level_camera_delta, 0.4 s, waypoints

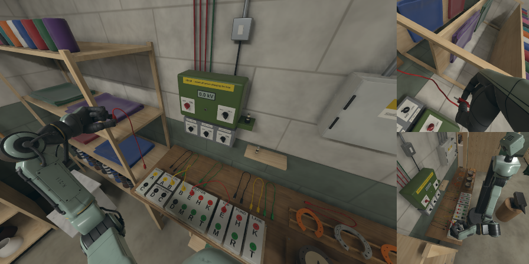R -342 297 471, 79 18 58, -59 0 81, 0, tips 22 43 128, 25 68 131, 8 54 76, -13 52 67. Base. Head -62 38. Camera 839, 0 62 79, 100 0 0

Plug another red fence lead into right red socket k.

R472500465500514500500t505524486i506476481m500500500r500500500 B500500500
